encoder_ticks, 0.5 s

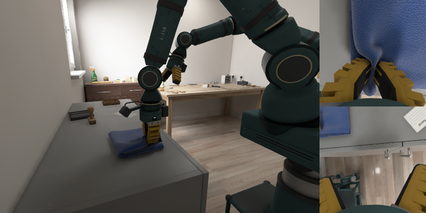R joints -34 67 31 70 -34 50 -24, 444 365 1030, -3 39 -92, 100 7 0, 87. L joints 43 20 -24 126 4 16 22, 232 524 875, 4 0 -100, 100 2 4, 4. Torso joints 115. Camera -236 679 1107, 90 -36 -25, -37 -93 0
1663,2811,2405,2845,1660,2622,1778,87,2537,2275,1776,3484,2098,2234,2302,4,115

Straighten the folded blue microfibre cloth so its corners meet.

1663,2811,2405,2845,1660,2622,1778,87,2538,2276,1777,3484,2098,2234,2301,20,115
